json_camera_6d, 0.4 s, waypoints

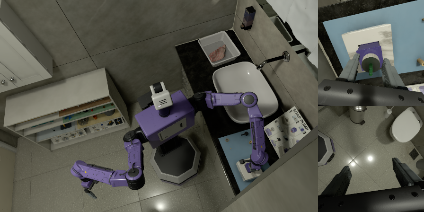R -367 502 1380, 35 74 57, -33 67 -66, 94. L 614 393 1501, 14 47 87, 12 -88 46, 51. Base. Camera 1705, -14 -47 -87
{"right": {"position": [-0.367, 0.502, 1.380], "rotation": [0.876, -0.038, -0.481, -0.335, 0.671, -0.662], "gripper": 0.094}, "left": {"position": [0.614, 0.393, 1.501], "rotation": [-0.982, -0.042, 0.186, 0.124, -0.880, 0.459], "gripper": 0.051}, "base": [0.000, 0.000, 0.000]}

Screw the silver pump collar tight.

{"right": {"position": [-0.367, 0.502, 1.380], "rotation": [0.876, -0.037, -0.482, -0.335, 0.671, -0.662], "gripper": 0.094}, "left": {"position": [0.614, 0.393, 1.501], "rotation": [-0.982, -0.042, 0.186, 0.124, -0.880, 0.459], "gripper": 0.027}, "base": [0.000, 0.000, 0.000]}
